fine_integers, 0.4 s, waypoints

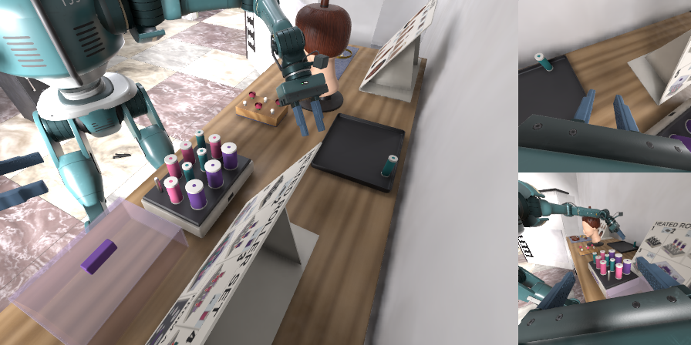R 424 -114 216, -6 99 -9, 98 8 21, 110. L 529 432 145, 67 -10 -74, -19 -98 -4, 34. Base. Camera 897 31 550, -57 38 -73, 55 83 0
42404,-11393,21576,-11060,-14570,-12701,11000,52946,43152,14547,28846,-2963,11311,3406,0,0,0

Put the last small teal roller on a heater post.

42405,-11395,21575,-11056,-14569,-12701,11000,59423,51511,14440,29867,3817,12680,3406,-2,-15,0
